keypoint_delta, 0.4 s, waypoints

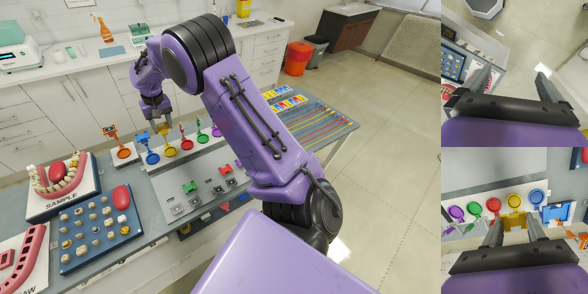R -220 478 525, 0 100 2, -86 1 -50, 48. L -533 307 -235, 0 100 0, -61 0 -80, 94. Base. Head -53 48. Camera 649, 0 75 66, 100 0 0

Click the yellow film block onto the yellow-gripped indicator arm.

R500504501514501504490501490 L500500500 B500500500
